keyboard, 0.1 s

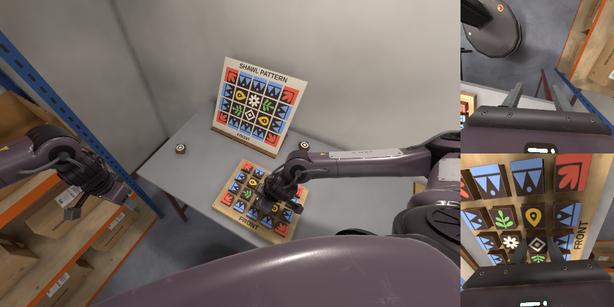R 115 675 268, -14 97 18, -50 9 -86, 39. L -341 574 222, 0 100 0, -94 0 34, 60. Base. Camera 1518, 0 81 58, 100 0 0

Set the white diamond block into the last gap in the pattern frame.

R> a1 f3 w2 k2 z10
